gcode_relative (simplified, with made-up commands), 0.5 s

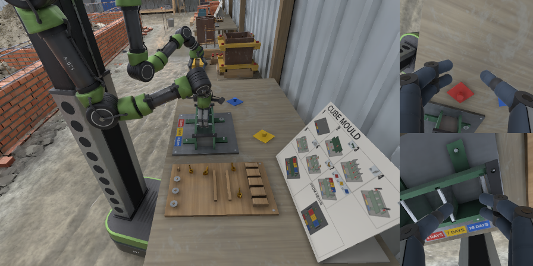R 427 46 976, 0 2 -100, 4 -100 -2, 37, tips 0 -28 145, 12 26 147, -12 26 147. L 254 529 1013, 0 0 -100, 87 50 0, 39, tips 0 29 145, 12 -27 147, -12 -28 147. Base. Camera 637 -702 1500, -25 76 -60, 96 27 -6

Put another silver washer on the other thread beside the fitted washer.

T1 G91 G1 X-25.6 Y-127.5 Z-9.3 A-1.3 B0.1 C-8.6 S36.9
T2 G91 G1 X-0.2 Y-0.3 Z0.2
